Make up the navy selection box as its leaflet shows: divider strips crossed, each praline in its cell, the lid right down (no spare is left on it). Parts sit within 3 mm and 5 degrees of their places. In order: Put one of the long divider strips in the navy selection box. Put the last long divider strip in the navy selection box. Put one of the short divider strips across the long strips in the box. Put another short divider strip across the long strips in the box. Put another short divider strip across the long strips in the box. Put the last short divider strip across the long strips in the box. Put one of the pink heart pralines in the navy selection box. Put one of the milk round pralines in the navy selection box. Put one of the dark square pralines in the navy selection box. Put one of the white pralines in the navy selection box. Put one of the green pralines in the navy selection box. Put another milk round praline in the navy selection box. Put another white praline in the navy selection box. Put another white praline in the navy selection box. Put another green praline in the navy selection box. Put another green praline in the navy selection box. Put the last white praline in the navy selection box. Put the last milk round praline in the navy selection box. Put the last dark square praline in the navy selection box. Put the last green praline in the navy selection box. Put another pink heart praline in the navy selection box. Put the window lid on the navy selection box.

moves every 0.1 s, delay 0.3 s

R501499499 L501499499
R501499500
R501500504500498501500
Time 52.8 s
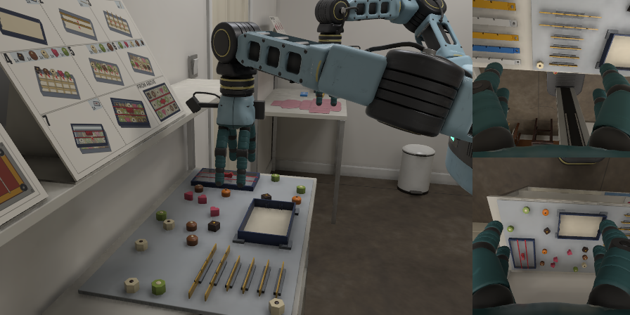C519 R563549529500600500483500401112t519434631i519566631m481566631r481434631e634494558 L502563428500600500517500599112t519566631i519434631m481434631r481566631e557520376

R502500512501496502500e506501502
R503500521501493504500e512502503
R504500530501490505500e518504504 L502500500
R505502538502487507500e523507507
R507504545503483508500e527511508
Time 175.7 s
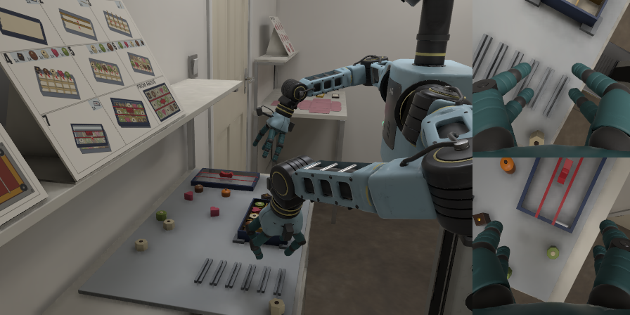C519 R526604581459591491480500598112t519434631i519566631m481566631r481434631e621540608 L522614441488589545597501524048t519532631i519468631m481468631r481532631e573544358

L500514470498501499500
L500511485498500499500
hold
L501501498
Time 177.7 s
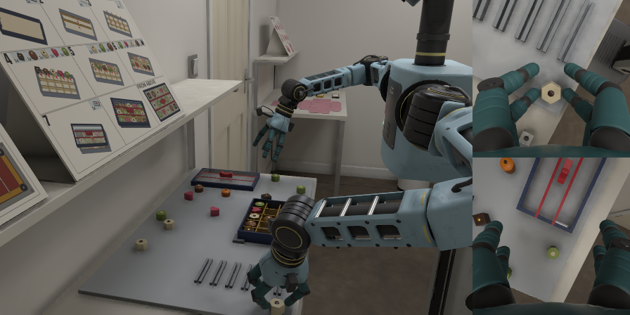C519 R526604581459591491480500598112t519434631i519566631m481566631r481434631e621540608 L521625417491591541598500522030t519523631i519477631m481476631r481524632e586546356

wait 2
L501500500t500494500i500505500m500506500r500495500
hold
L502501500
L501499500t500498499i500503499m500504498r500497499
L501493500i500501500m500502499r500497500
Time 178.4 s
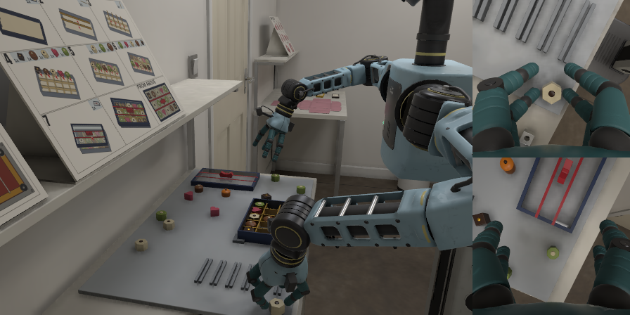C519 R526604581459591491480500598112t519434631i519566631m481566631r481434631e621540608 L521625417491591541598500522027t519521631i519479631m481478632r481522631e586546356

L501484503r500497500
L501476514500502500500t500500501m500503500r500496500
L501472528500505500500
L500476545500509500500r500496499
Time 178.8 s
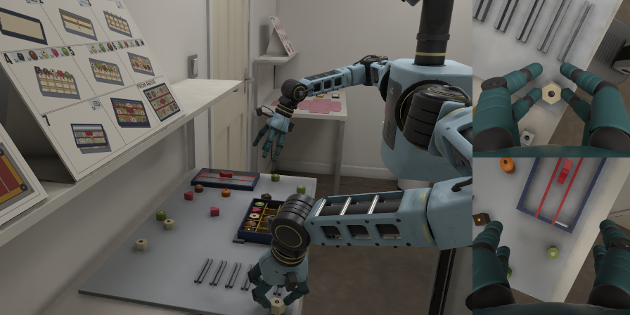C519 R526604581459591491480500598112t519434631i519566631m481566631r481434631e621540608 L521623417491591541598500522020t519518630i519482631m481480631r481521631e586546356

L499482558500511500500m500504499r500495499
L499490566500512500500
L500495569501513500500m500505499
L501498570501513500500m500505498
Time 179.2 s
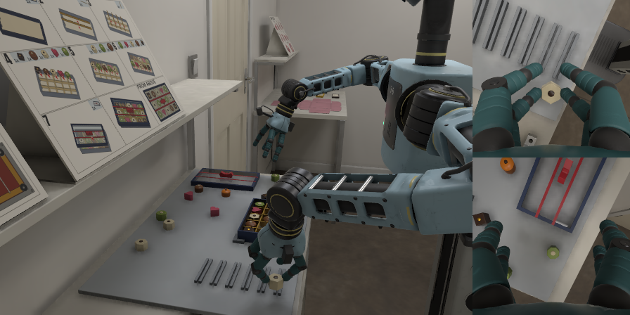C519 R526604581459591491480500598112t519434631i519566631m481566631r481434631e621540608 L521615428493591541599500515020t519518632i519482631m481480632r481520632e583545357

L501499570501513500500m500506498r500495498e430489539
L501499571501513500500r500494498e432489548
L501500570501513500500e438490553
L500501566501513500500m500506498e447494555
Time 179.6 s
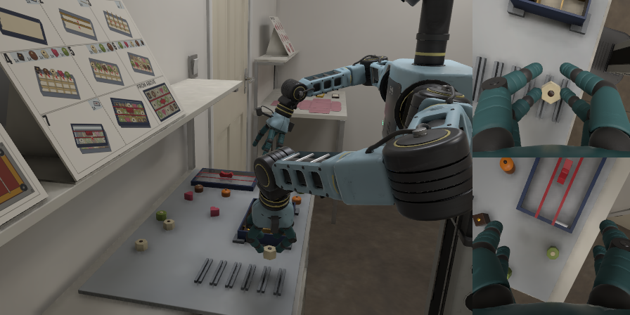C519 R526604581459591491480500598112t519434631i519566631m481566631r481434631e621540608 L521613451500591541600500500020t519518632i519482631m481480632r481520632e560541363

L500502560501511501500e458498551
L500505546501508501500m500507498r500493498e470502543
L501507531502506501500e481502531
L501506516e491503515
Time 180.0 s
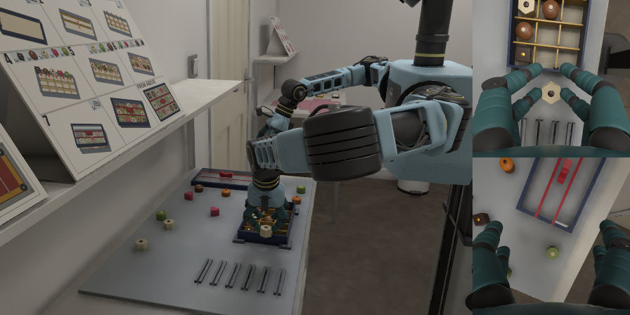C519 R526604581459591491480500598112t519434631i519566631m481566631r481434631e621541608 L521614475507591541599499485020t519518632i519482631m481480631r481520632e538538380

Lm500508498
Lr500492498
Lr500492497
hold
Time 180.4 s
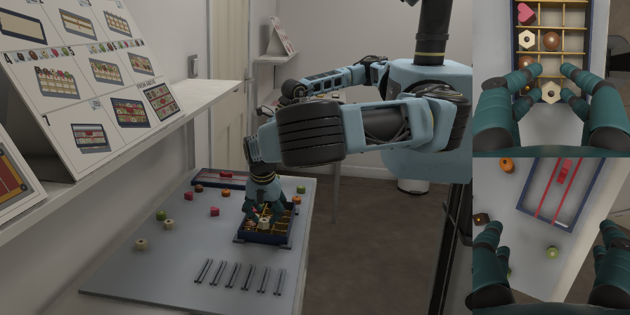C519 R526604581459591491480500598112t519434631i519566631m481566631r481434631e621540608 L521616485510591541597500478020t519518632i519482631m481480631r481519632e530538392

hold
Lm500509497r500492497
Lr500491497
L500499498
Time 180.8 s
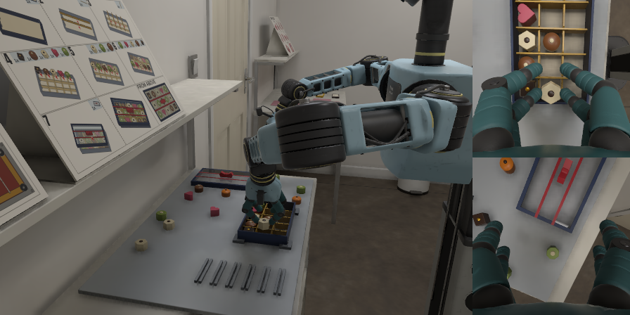C519 R526604581459591491480500598112t519434631i519566631m481566631r481434631e621540608 L521616486509590542598500478020t519518632i519482631m481480631r481519631e529539392

hold
Lm500510497
L501500499
Lr500490498
hold
